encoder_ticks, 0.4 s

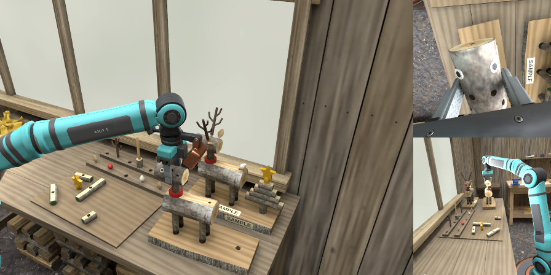R joints 47 11 70 0 99 32, 537 -506 271, 0 0 -100, 98 19 0, 55. Base. Camera -161 -1076 930, 73 47 -50, 55 -84 1
2581,2174,2841,2050,3177,2413,55,0,0,2048

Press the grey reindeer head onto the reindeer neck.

2581,2172,2854,2051,3166,2413,45,0,0,2048
